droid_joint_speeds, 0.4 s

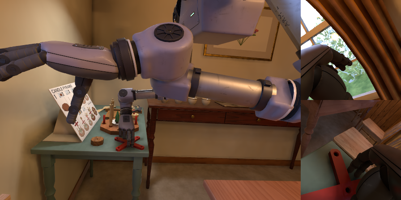R joints -10 3 92 40 -91 -104, 272 -195 16, 0 0 -100, -21 98 0, 64, tips 15 7 124, 24 86 126, 5 86 125, -11 40 66, -27 38 59. L joints -36 22 134 -29 -33 60, 388 333 342, 61 -1 -79, -77 -26 -58, 96, tips 15 12 123, 26 -105 124, 5 -106 125, -16 -106 122, -40 -102 103. Torso joints 679. Base. Camera 225 601 406, -6 -98 -20, -100 4 7

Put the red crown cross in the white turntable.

[0.00, 0.00, 0.00, 0.00, 0.00, 0.00, 0.48, 0.000, 0.016, 0.000, 0.000, -0.018, 0.000, 0.000, -0.020, 0.000, 0.000, 0.000, 0.000, 0.000, 0.000, 0.000, 0.00, 0.00, 0.00, 0.00, 0.00, 0.00, 0.00, 0.000, 0.000, 0.000, 0.000, 0.000, 0.000, 0.000, 0.000, 0.000, 0.000, 0.000, 0.000, 0.000, 0.000, 0.000, 0.000, 0.000, 0.000, 0.000]
